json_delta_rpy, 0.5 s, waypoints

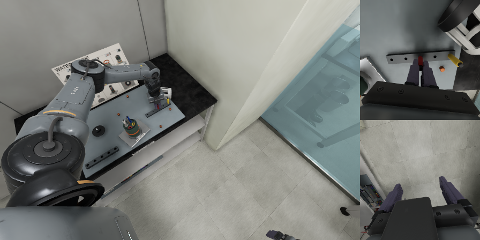R 455 -301 837, 0 0 -100, 0 -100 0, 94. L 410 606 842, 0 0 -100, 97 -25 0, 12. Base. Head 55 59. Camera 199 55 1625, 29 42 -86, 82 -58 0

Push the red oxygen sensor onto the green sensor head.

{"right": {"position": {"x": 0.0, "y": 0.2, "z": 0.0}}, "left": {"position": {"x": -30.6, "y": -11.7, "z": 96.3}, "rotation": {"roll": -0.1, "pitch": -0.1, "yaw": -2.5}, "grip": 0.00}, "base": {"forward": 0.1, "left": 0.0, "turn_left": 0.0}}
